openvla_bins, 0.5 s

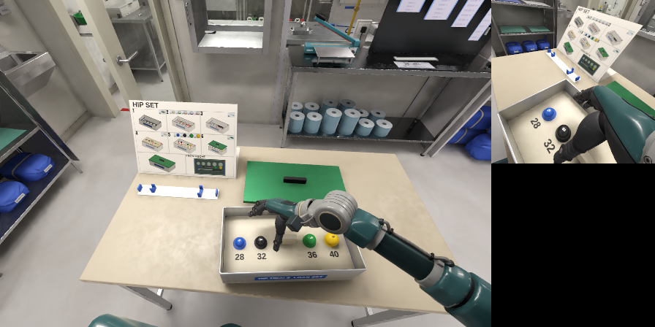R 52 186 587, -38 77 51, -52 -63 57, 96, tips 15 -12 123, 21 106 124, 4 106 125, -12 101 123, -29 101 104. Base. Camera 693, 0 -67 -74

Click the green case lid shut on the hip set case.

147 98 143 131 145 137 189 128 144 129 128 115 129 128 115 128 128 114 128 129 118 132 128 128 128
